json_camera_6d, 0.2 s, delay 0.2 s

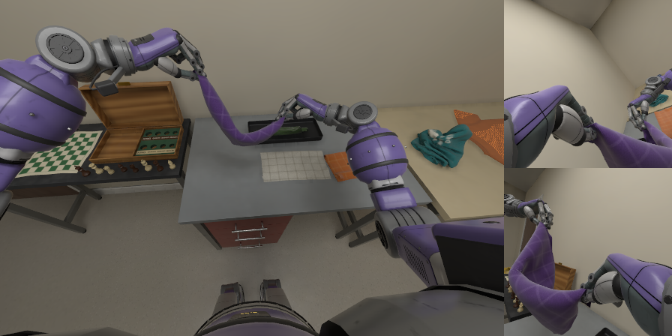R 97 -163 555, -73 30 61, -45 -89 -10, 0, tips 16 47 124, 28 50 126, 7 52 126, -10 43 56. L -128 -232 412, 56 13 82, -63 71 31, 0, tips 16 -39 125, 22 -49 125, 6 -49 126, -11 -43 56. Base. Head -5 55. Camera 1424, 0 -57 -82
{"right": {"position": [0.097, -0.163, 0.555], "rotation": [-0.516, 0.346, -0.784, -0.449, -0.888, -0.096], "gripper": 0.000, "thumb": [0.016, 0.047, 0.124], "index": [0.028, 0.050, 0.126], "middle": [0.007, 0.052, 0.126], "ring": [-0.010, 0.043, 0.056]}, "left": {"position": [-0.128, -0.232, 0.412], "rotation": [0.545, 0.689, -0.477, -0.626, 0.713, 0.314], "gripper": 0.000, "thumb": [0.016, -0.039, 0.125], "index": [0.022, -0.049, 0.125], "middle": [0.006, -0.049, 0.126], "ring": [-0.011, -0.043, 0.056]}, "base": [0.000, 0.000, 0.000], "head": [-0.086, 0.958]}

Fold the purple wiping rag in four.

{"right": {"position": [0.066, -0.127, 0.596], "rotation": [-0.502, 0.097, -0.860, -0.309, -0.948, 0.073], "gripper": 0.000, "thumb": [0.018, 0.076, 0.110], "index": [0.019, 0.035, 0.119], "middle": [0.005, 0.038, 0.118], "ring": [-0.010, 0.042, 0.056]}, "left": {"position": [-0.123, -0.234, 0.408], "rotation": [0.447, 0.735, -0.510, -0.668, 0.653, 0.356], "gripper": 0.000, "thumb": [0.018, -0.069, 0.110], "index": [0.019, -0.034, 0.119], "middle": [0.005, -0.034, 0.117], "ring": [-0.011, -0.043, 0.056]}, "base": [0.000, 0.000, 0.000], "head": [-0.086, 0.958]}
